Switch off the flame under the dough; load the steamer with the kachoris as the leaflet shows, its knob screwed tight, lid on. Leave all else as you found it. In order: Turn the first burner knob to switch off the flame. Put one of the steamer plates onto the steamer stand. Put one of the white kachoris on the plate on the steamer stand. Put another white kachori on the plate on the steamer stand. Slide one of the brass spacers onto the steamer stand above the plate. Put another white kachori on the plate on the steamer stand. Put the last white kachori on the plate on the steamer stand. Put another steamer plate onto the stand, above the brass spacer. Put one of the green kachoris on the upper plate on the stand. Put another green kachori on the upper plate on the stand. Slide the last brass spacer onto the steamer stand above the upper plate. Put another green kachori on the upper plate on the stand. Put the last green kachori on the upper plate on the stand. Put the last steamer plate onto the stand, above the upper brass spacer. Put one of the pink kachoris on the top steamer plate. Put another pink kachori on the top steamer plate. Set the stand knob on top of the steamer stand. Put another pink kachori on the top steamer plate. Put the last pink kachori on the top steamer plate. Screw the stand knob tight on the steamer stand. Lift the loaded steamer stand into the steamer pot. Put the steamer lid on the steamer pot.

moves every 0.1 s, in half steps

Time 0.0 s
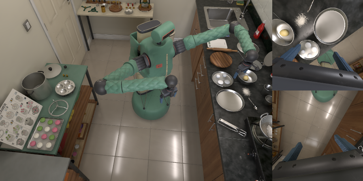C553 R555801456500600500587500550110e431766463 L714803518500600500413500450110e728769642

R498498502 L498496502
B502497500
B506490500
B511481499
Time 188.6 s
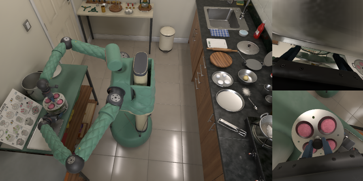C553 R309838482500600500557500418029e333780606 L308869467504552585400500505110e397809338

R502498502500602500500
R502498502500604500500
R502498502500604500500e508472489
R502498502500604500500
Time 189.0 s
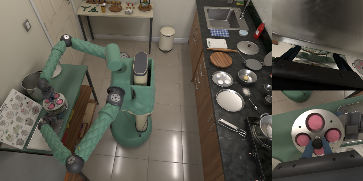C553 R309838482500600500484500401029e335773606 L308869467504552585400500505110e397809338

R502498502500604500500
R502498502500604500500e508472487
R502498502500604502500
R502498502500604502500e513464484
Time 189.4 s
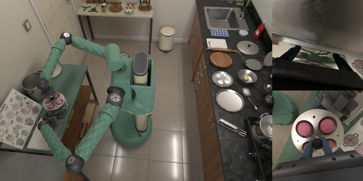C553 R309838482500600500419500441029e337765604 L308869467504552585400500505110e397809338

R502498502500604502500
R502498502500604502500e513464482
R502498502500604502500
R502498502500604502500e518458477
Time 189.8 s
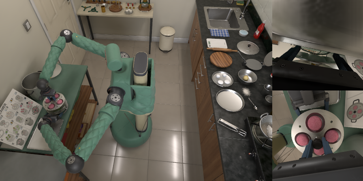C553 R309838482500600500401500513029e341756602 L308869467504552585400500505110e397809339

R502498502500606502500
R502498502500602500500
R502498502500566500500
hold
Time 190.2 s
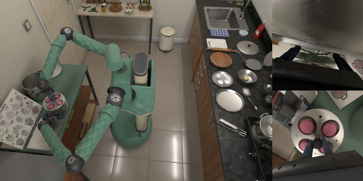C553 R310838482500600500422500563029e345748599 L308869467504552585400500505110e397809339

hold
R495498503500506502500
hold
hold
L502500498
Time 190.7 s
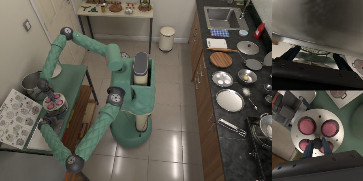C553 R310838482500600500423500564029e345748599 L308869467504552585400500505110e397809339

L502484488
L501462456
R501494504 L502442425
R506474503e499496492 L501430417
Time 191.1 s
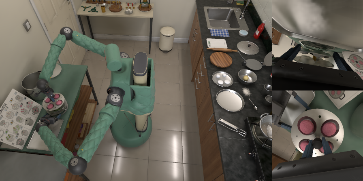C553 R309838482500600500424500565029e346747599 L308862458504553585400500505110e404809336

R504448503e507486493 L498422425
R502410502e515474496 L499410443
R502382502e518472499 L500400460
R499372506e518470499 L501398470
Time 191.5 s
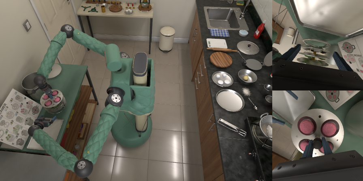C553 R309826482500600501424500565029e350741600 L307847446504553585400500505110e413809333

R496380510e517474497 L502408474
R488386512e515476494 L501430482
R483394516e513480494 L500456490
R485412518e509486493 L501478496
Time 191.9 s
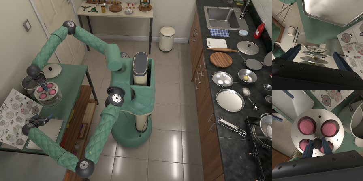C553 R307799485500600500424500565029e355734602 L307829440504553584400500505110e415807332

R487426516e505492493
R492446513e502498490
R495466507e496502489
R499482506e492506487
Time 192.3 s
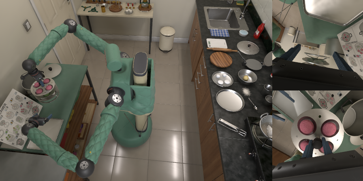C553 R304789487500600500424500565029e357731603 L307828440504553584400500505110e415807332

Re492506487
hold
hold
R473490528
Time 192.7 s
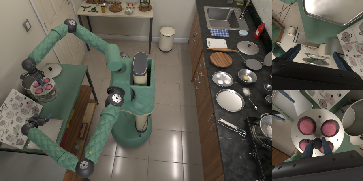C553 R304789487499600500424499565029e358731603 L307828440504553585400500505110e415807332

R444490556
R428492569
R432492568e482528513
R433490566e482526511
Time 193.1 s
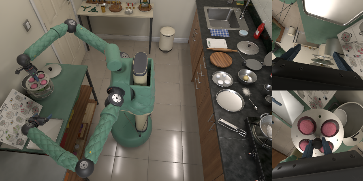C553 R288789502500600500424500565029e356735609 L307828440504553584400500505110e415807332

R433490564e481528507 L504496501
R435490562e481530505
R433490566e479530503
R433490566e478530498
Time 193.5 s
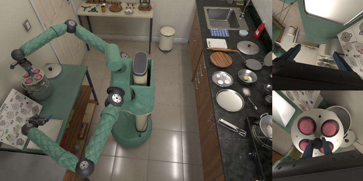C553 R273789515500600500424499565029e353740614 L307828440504553584400500505110e416807332

R433492564e478530496
R433492566e477532492
R439492561e478530488
R454502549e478530488
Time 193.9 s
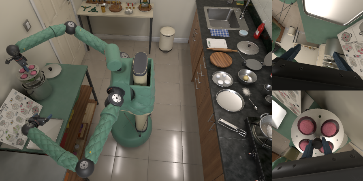C553 R258789529500600500424499565029e351745616 L307828440504553584400500505110e416808332

R471512532e478528488
R488520514e480526489
R499528504e482526489
R504544501e481530493
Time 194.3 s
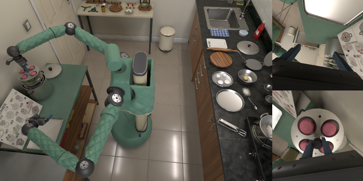C553 R255797531499600500424499565029e349748618 L307828440504553584400500505110e416808332

R504558503e479534494
R502566502e477536494
R504568503e476540496
R504568503e477540494
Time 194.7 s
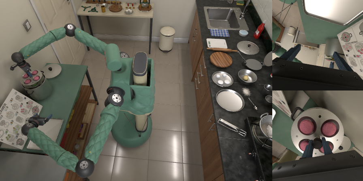C553 R255811531499600500424499565029e347754621 L307828440504553584400500505110e416807332

R504566503e477540492
R504564501e475540490
R504562501e477540490
R504554503e480536489
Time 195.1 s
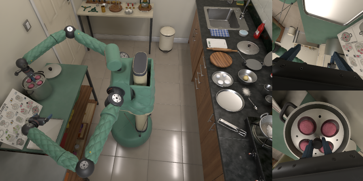C553 R255830531499600500424499565029e344761623 L307828440504553584400500505110e416808332

R504540503e482530487
R504524501e484524485
R504514501e484522485
R502504502e486516484
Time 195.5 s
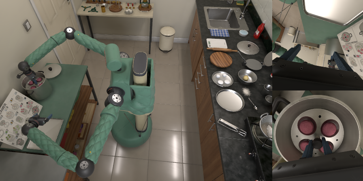C553 R255836531499600500424499565029e343764623 L307828440504553584400500505110e416808332

R502506502500500500526e488514484
hold
hold
hold
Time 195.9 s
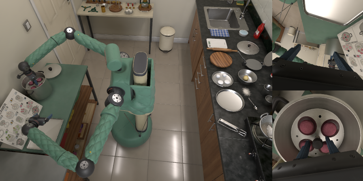C553 R255837531500600500424500565052e342764623 L307828440504553584400500505110e416807332

hold
hold
hold
hold
R504450503
